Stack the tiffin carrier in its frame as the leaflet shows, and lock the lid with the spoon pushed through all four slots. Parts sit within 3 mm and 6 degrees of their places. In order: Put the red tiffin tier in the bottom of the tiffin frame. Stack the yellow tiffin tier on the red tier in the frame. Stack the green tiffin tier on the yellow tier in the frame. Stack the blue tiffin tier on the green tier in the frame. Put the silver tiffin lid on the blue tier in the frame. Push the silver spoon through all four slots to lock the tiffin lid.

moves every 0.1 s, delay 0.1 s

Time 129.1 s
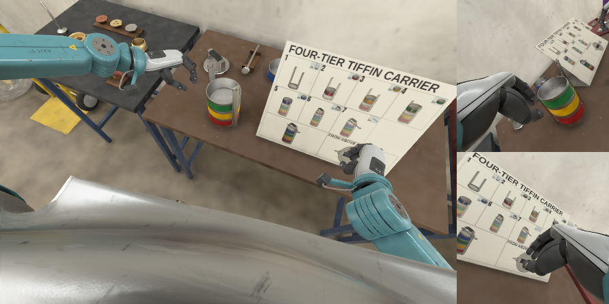C564 R580620307506591541563465569013t515533624i521561625m505560625e603593210 L468611368537592509426536443018t515470624i521437626m504437625e390545303

L473510532498494498500
L480507524499496499500
L488505516499497500500
L495502508500498500500
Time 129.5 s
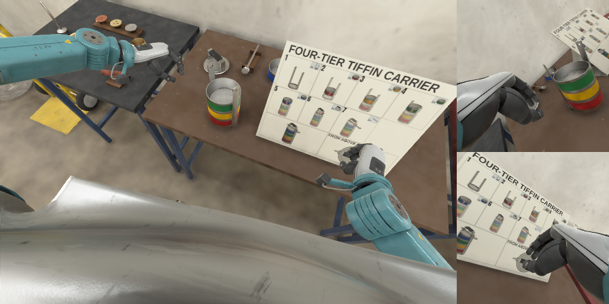C564 R580620307506591541563465569013t515533624i521561625m505560625e603593209 L459615379539592509431535437018t515470624i521437626m504437625e392550304

L497501503
hold
hold
hold
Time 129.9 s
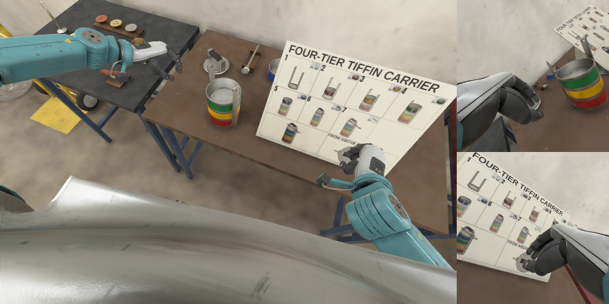C564 R580620307506591541563465569013t515533624i521561625m505560625e603593209 L459615379539592510431536437018t515470624i521437626m504437625e392550304

B500500499
B503503493
B508508481
B513514466
L500502502 B518519453
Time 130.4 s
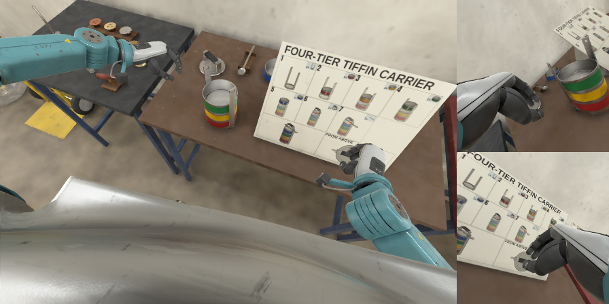C564 R580620307506591541563465569013t515533624i521561625m505560625e603593210 L459615379538592510431536437018t515470624i521437626m504437625e392550304

B523523443
B527526436
B529528430
B530529427
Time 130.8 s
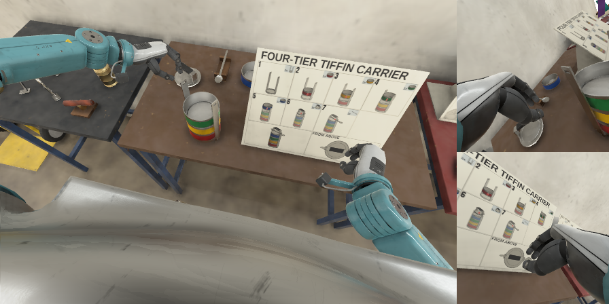C564 R580620307506591541563465569013t515533624i521561625m505560625e604593209 L459615379539592510431536437018t515470624i521437626m504437625e392550304

B529528427
B528527431
B526525436
B523522444
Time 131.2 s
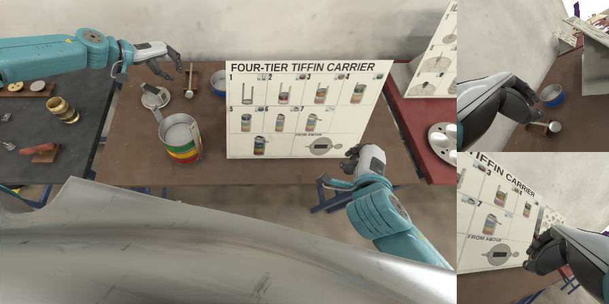C564 R580620307506591541563465570013t515533624i521561625m505560625e604593209 L459615379539592509431535437018t515470624i521437626m504437625e392550304

B518518455
B513513467
B507508480
hold
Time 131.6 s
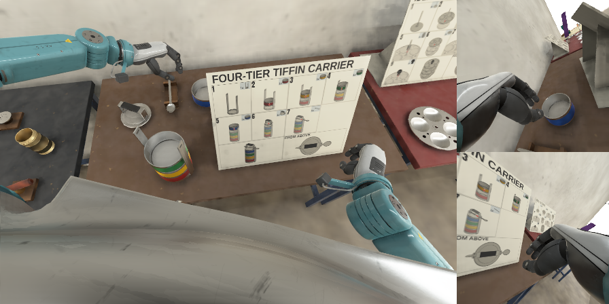C564 R580620307506591541563465570013t515533624i521561625m505560625e604593209 L459615379538592509431535437018t515470624i521437626m504437625e392550303

hold
hold
hold
hold
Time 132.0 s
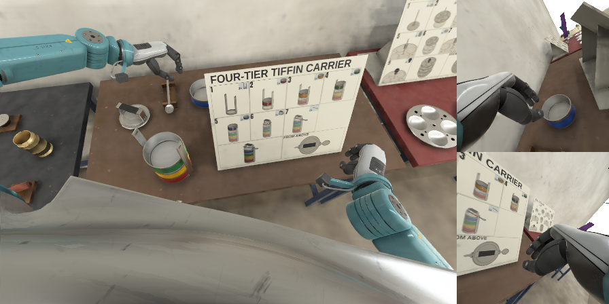C564 R580620307506591541563465569013t515533624i521561625m505560625e603593210 L459615379538592510431536437018t515470624i521437626m504437625e392550304

L506506499499497499500
L514512496499494499500
L522520494498492498500
L525525494498491498500
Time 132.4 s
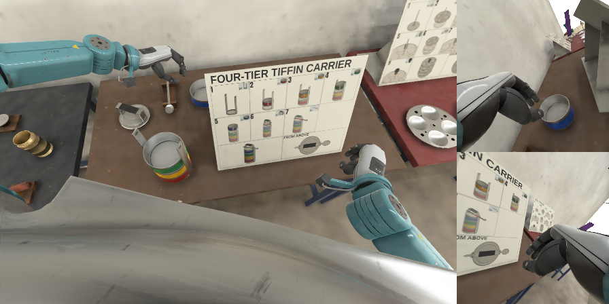C564 R580620307506591541563465569013t515533624i521561625m505560625e603593210 L464620378539591511437536431018t515470624i521437626m504437625e394552305

L521533495498492499500
L514536497499495499500
L506533499500497499500
L502527499
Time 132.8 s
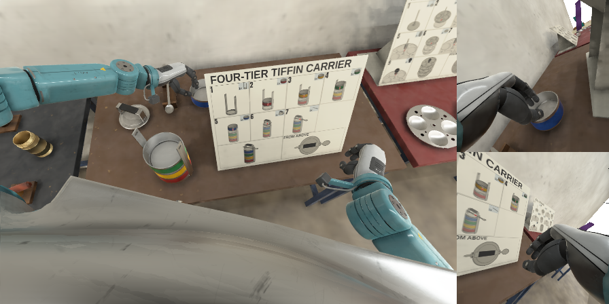C564 R580620307506591541563465569013t515533624i521561625m505560625e603593209 L470633377540591512443535426018t515470624i521437626m504437625e399563305

L500523500
L500521500
L500517500
L500512500
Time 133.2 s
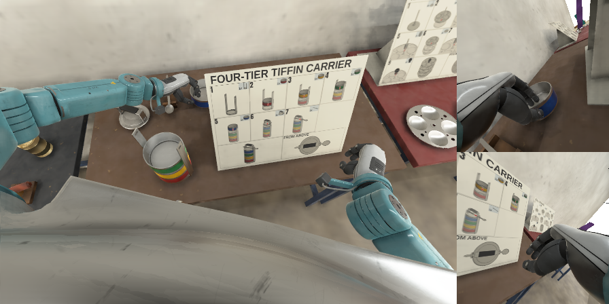C564 R580620307506591541563465569013t515533624i521561625m505560625e603593210 L470641377540591513443535426018t515470624i521437626m504437625e403569303

L500507500
hold
hold
L500500500
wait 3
Lt500494500i500506500m500505500
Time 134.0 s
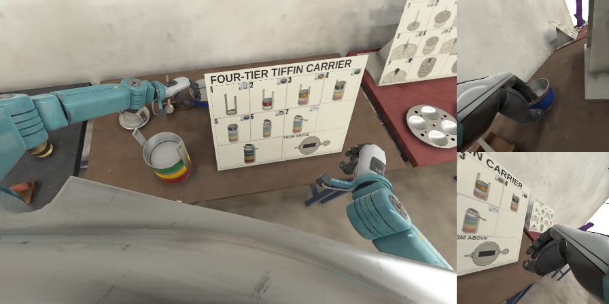C564 R580620307506591541563465569013t515533624i521561625m505560625e603593210 L471644377540591513443535426018t515470624i521437626m504437625e404572303

hold
Li500507500m500505500
Lt500495500i500507500m500506500
Lt500495500i500507500m500505500
